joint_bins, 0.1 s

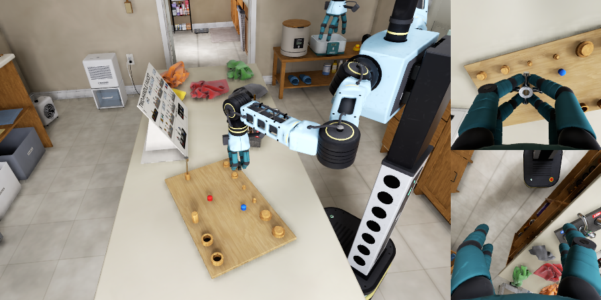R joints -21 133 52 114 -45 91 142, 363 -192 369, 0 0 -100, 0 100 0, 112, tips 19 -66 131, 19 66 131, -19 66 131, -19 -66 131. L joints 107 120 -108 120 81 -91 -33, 271 512 117, 0 1 -100, -83 56 1, 3, tips 18 10 130, 19 -9 130, -19 -10 131, -19 10 131. Torso joints 730. Base. Camera -259 1073 767, 58 -55 -61, -71 -70 -4

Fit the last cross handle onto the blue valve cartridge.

128 128 128 128 128 128 128 255 128 128 128 128 128 128 128 128 128 128 128 128 127 114 127 131 131 130 141 0 128 128 128 128 128 128 128 128 128 128 128 128 128 128 128 128
